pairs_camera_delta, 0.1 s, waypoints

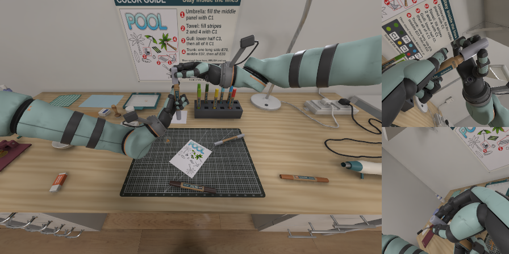R -37 -134 319, -87 33 -37, -50 -52 70, 8, tips 13 28 104, 20 47 106, 5 49 105. L 8 -79 354, 92 -26 -29, -3 70 -72, 0, tips 54 -81 66, 19 -38 48, 4 -37 45. Base. Head 0 23. Camera 431, 0 -72 -69

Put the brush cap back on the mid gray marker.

R: position x=-1 y=+6 z=+5 rotation rx=+0.0 ry=+0.1 rz=-0.1 grip=-8 thumb thumb_x=+2 thumb_y=+12 thumb_z=-4 index index_x=-2 index_y=-7 index_z=-3 middle middle_x=+0 middle_y=-5 middle_z=-3 | L: position x=-1 y=-1 z=+0 rotation rx=+0.1 ry=+0.4 rz=-0.4 thumb thumb_x=+0 thumb_y=+0 thumb_z=+1 index index_x=+0 index_y=-4 index_z=-3 middle middle_x=+0 middle_y=-5 middle_z=-1 | base forward=+0 left=+0 turn_left=+0.0 | head pan=+0.5 tilt=+0.3
